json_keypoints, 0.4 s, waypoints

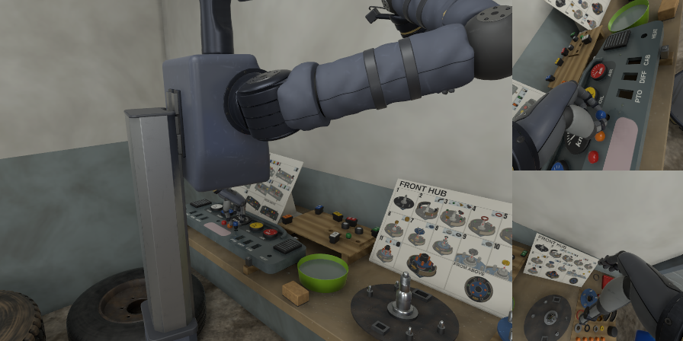R 490 -166 1438, 0 0 -100, 100 0 0, 96, tips 15 -12 123, 21 106 124, 4 106 125, -13 107 122, -28 104 102. L 216 393 943, -1 1 -100, -87 50 1, 7, tips 15 -31 124, 15 -61 125, 7 -45 63, -10 -42 56, -22 -42 51. Base. Camera -215 -794 1492, 39 88 -27, 91 -41 -3
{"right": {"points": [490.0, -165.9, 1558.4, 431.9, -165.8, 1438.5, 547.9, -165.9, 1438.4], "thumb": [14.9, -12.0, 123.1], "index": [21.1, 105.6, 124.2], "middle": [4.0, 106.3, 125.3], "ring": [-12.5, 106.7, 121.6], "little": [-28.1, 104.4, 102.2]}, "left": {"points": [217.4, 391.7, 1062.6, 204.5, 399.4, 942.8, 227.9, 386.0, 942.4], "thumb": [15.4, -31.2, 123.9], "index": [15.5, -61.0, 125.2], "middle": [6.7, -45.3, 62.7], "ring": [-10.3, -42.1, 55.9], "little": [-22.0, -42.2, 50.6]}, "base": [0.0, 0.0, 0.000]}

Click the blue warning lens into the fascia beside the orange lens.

{"right": {"points": [489.9, -165.9, 1558.5, 431.8, -165.8, 1438.6, 547.8, -165.9, 1438.4]}, "left": {"points": [218.6, 391.6, 1054.7, 208.5, 397.7, 934.8, 225.9, 387.8, 934.5], "thumb": [16.3, -43.8, 119.8], "index": [17.5, -48.2, 121.1], "middle": [6.7, -45.3, 62.6], "ring": [-10.6, -42.3, 55.8], "little": [-21.6, -42.2, 50.5]}, "base": [0.0, 0.1, -0.001]}
